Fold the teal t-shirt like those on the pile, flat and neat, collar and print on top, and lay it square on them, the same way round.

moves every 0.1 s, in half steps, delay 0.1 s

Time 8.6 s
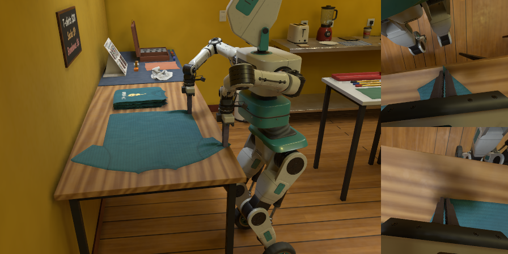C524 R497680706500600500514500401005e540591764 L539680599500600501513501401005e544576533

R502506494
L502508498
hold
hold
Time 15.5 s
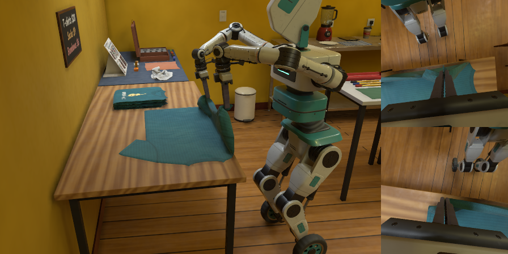C524 R524659717522598503514500401004e568568757 L540634606512599502513500401005e592567558

R478502498500500496500 L448506493
R482502498 L458506493500500500500
R486502498500500498500 L466506494
R490502498502500498500 L474506496
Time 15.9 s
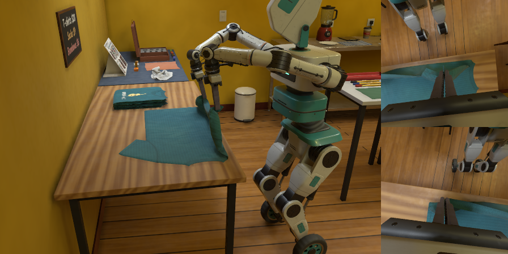C524 R520660716524597503514500401004e564568752 L529635605514599502513500401005e586571566

R492502498 L484504498
L492502498
hold
hold
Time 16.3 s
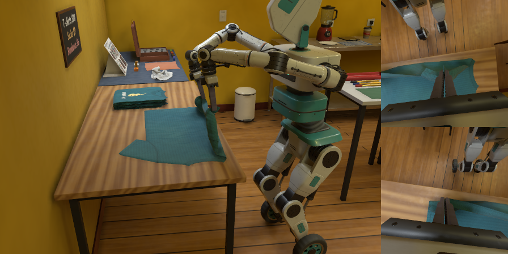C524 R518660716525597504514500401004e562569750 L526636604513599502513500401005e584573570

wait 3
L498498500
hold
L498500500
hold
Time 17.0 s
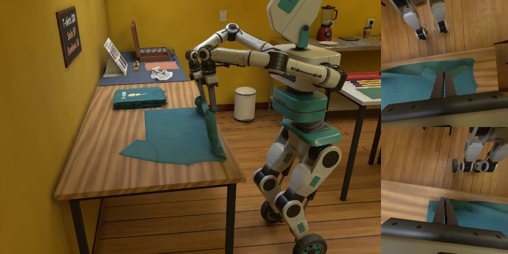C524 R518660716525597504514500401004e562569750 L526636604513599502513500401005e584573570

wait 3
L502500500 B501500500
R502500500 L504500500 B502500499
R504500500 L504500500 B503500498
R506500502 L506500500 B503500498
